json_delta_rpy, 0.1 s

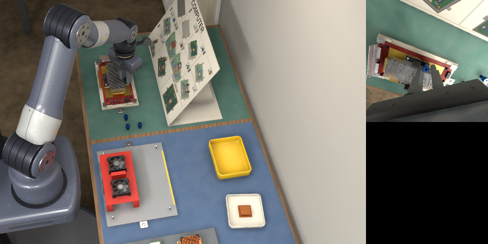R 376 370 878, 0 0 -100, 62 -78 0, 20. Base. Camera 236 -845 2269, 17 57 -80, 98 -21 6

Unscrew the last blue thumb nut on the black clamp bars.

{"arm": {"position": {"x": -0.6, "y": 0.5, "z": 0.0}, "rotation": {"roll": -0.1, "pitch": 0.0, "yaw": -0.2}}}
